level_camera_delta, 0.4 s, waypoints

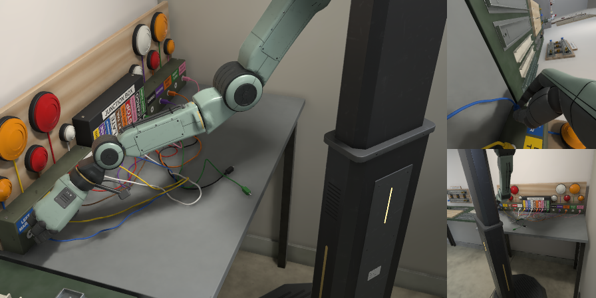R -443 827 930, -60 77 23, -36 0 -93, 0, tips 20 44 149, 21 70 150, 8 54 76, -13 51 68. Base. Camera 880, -1 54 84, 100 1 0

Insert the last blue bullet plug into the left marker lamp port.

R497501501500499500500t503519494i503482493m500499501r500499500 B500500500
